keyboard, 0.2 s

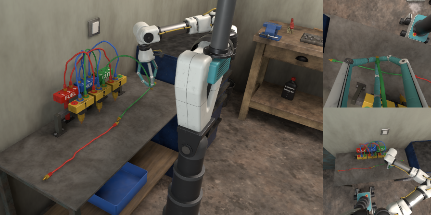R 6 779 1463, 20 98 2, -66 15 -74, 8, tips 0 -10 198, 9 6 199, -9 5 198. Base. Camera 929, 4 53 85, 100 -8 0

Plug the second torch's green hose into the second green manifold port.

> a19 r48 s4 i1 q5 j2 z9 thumb 0 1 0 middle 2 -1 0
